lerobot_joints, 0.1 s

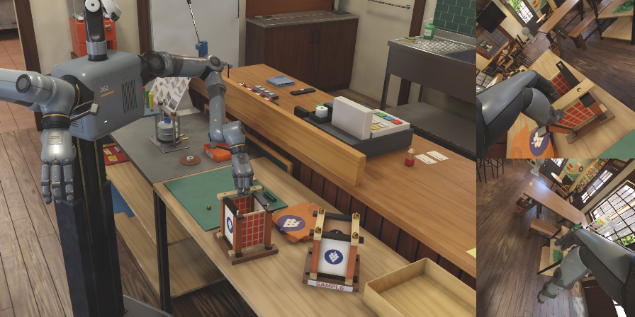R joints 74 133 -68 114 -94 71 -124, 417 -503 554, 0 0 -100, 64 -77 0, 96, tips 17 -13 122, 29 106 123, 6 107 125, -18 107 121. L joints 33 78 -71 120 38 -27 34, 493 205 214, 1 -1 -100, -78 62 -1, 19, tips 17 -29 124, 25 -65 125, 6 -64 125, -14 -43 57. Torso joints 891. Base. Camera 1273 -1203 1149, -44 78 -45, 87 50 2
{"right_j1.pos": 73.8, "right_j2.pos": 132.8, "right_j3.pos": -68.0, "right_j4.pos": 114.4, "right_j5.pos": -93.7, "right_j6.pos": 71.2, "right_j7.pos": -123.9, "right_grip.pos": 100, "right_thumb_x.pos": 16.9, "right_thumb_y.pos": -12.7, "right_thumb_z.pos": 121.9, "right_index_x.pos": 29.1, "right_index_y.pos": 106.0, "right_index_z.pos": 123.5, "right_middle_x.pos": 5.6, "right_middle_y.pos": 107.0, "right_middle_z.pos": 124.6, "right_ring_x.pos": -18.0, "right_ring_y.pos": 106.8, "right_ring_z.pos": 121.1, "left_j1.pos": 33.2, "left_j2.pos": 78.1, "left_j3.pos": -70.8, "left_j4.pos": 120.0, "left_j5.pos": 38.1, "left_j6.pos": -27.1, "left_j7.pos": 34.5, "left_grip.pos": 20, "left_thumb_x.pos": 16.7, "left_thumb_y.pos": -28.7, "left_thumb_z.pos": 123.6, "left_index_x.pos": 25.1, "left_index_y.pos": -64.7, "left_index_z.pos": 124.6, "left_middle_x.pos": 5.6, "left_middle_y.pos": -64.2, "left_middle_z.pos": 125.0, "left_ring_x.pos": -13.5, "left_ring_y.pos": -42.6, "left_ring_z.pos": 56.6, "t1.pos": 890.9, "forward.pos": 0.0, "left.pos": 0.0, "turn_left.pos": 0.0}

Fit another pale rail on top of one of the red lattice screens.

{"right_j1.pos": 73.7, "right_j2.pos": 132.8, "right_j3.pos": -68.0, "right_j4.pos": 114.4, "right_j5.pos": -93.8, "right_j6.pos": 71.2, "right_j7.pos": -123.9, "right_grip.pos": 100, "right_thumb_x.pos": 16.8, "right_thumb_y.pos": -12.7, "right_thumb_z.pos": 121.9, "right_index_x.pos": 29.1, "right_index_y.pos": 105.9, "right_index_z.pos": 123.5, "right_middle_x.pos": 5.6, "right_middle_y.pos": 107.0, "right_middle_z.pos": 124.6, "right_ring_x.pos": -18.0, "right_ring_y.pos": 106.8, "right_ring_z.pos": 121.1, "left_j1.pos": 32.6, "left_j2.pos": 77.6, "left_j3.pos": -70.8, "left_j4.pos": 119.5, "left_j5.pos": 37.4, "left_j6.pos": -27.0, "left_j7.pos": 34.6, "left_grip.pos": 5, "left_thumb_x.pos": 17.5, "left_thumb_y.pos": -40.2, "left_thumb_z.pos": 120.7, "left_index_x.pos": 24.6, "left_index_y.pos": -58.3, "left_index_z.pos": 122.9, "left_middle_x.pos": 5.6, "left_middle_y.pos": -58.6, "left_middle_z.pos": 123.0, "left_ring_x.pos": -13.4, "left_ring_y.pos": -42.6, "left_ring_z.pos": 56.5, "t1.pos": 890.9, "forward.pos": 0.0, "left.pos": 0.0, "turn_left.pos": 0.0}
